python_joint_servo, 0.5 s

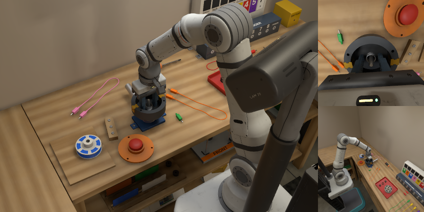R joints -9 20 117 0 42 10, 508 75 931, 0 0 -100, 1 100 0, 38. Torso joints 469. Base. Camera -334 593 1920, 59 -39 -71, -53 -84 2
arm.servo_j([-0.166, 0.356, 2.042, -0.002, 0.739, 0.173])
arm.gripper.move(0.038)
torso.move(0.469)
base.move(0.000, 0.000, 0.000)

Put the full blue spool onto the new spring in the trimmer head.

arm.servo_j([-0.172, 0.303, 2.009, -0.002, 0.825, 0.179])
